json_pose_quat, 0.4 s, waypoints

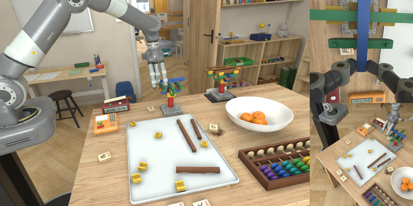R 688 125 211, 0 -6 -100, -28 -96 6, 10, tips 0 -17 175, 30 99 175, 0 15 178, -30 94 176. Base. Camera 276 -743 552, 37 81 -45, 89 -44 -7
{"arm": {"position": [0.688, 0.125, 0.211], "rotation": [0.030, 0.990, -0.141, 0.007], "gripper": 0.010, "thumb": [0.000, -0.017, 0.175], "index": [0.030, 0.099, 0.175], "middle": [0.000, 0.015, 0.178], "ring": [-0.030, 0.094, 0.176]}, "base": [0.000, 0.000, 0.000]}

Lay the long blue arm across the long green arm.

{"arm": {"position": [0.688, 0.124, 0.209], "rotation": [0.029, 0.990, -0.140, 0.008], "gripper": 0.000, "thumb": [0.000, -0.001, 0.168], "middle": [0.000, -0.012, 0.165], "ring": [-0.030, 0.096, 0.176]}, "base": [0.000, 0.000, 0.001]}
